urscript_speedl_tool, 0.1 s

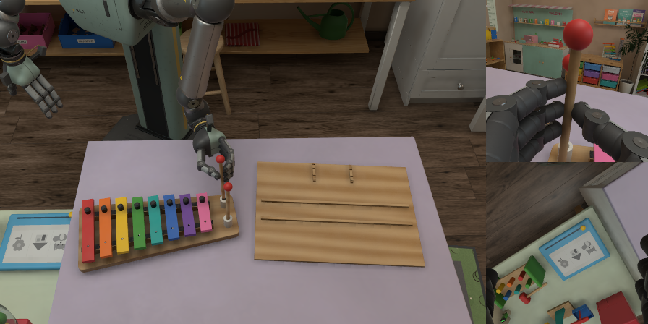R -585 1006 1014, 0 100 0, 89 0 -45, 126, tips 0 -75 145, 23 74 147, 0 74 147, -23 74 147. L -50 1047 790, 32 0 -95, -95 0 -32, 4, tips 0 13 145, 23 -9 147, 0 -9 147, -23 -10 146. Base. Camera 1210, 0 79 62, 100 -1 0

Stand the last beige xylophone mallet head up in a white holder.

speedl(in_tool([0.000, 0.000, 0.000, 0.00, 0.00, 0.00]), a=5) # right
rq_move(0) # right
set_thumb([0.000, 0.000, 0.000]) # right
set_index([0.000, 0.000, 0.000]) # right
set_middle([0.000, 0.000, 0.000]) # right
set_ring([0.000, 0.000, 0.000]) # right
speedl(in_tool([-0.023, -0.007, 0.005, 0.00, 0.00, 0.00]), a=5) # left
rq_move(255) # left
set_thumb([0.000, 0.000, 0.000]) # left
set_index([0.000, 0.000, 0.000]) # left
set_middle([0.000, 0.000, 0.000]) # left
set_ring([0.000, 0.000, 0.000]) # left
set_base([0.000, 0.000, 0.00])
